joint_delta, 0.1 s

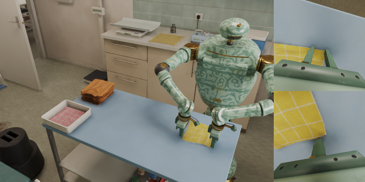R joints 95 21 -109 81 -116 84 -53, 533 -115 18, 0 -4 -100, 100 0 0, 0. L joints 85 20 -96 82 -128 92 127, 516 74 14, 0 -2 -100, 100 0 0, 35. Torso joints 301. Base. Camera 1611 196 1001, -74 -42 -52, -49 87 -2

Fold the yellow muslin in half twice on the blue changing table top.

R501506499518495499513501 L498499498496501501499500 B500500500
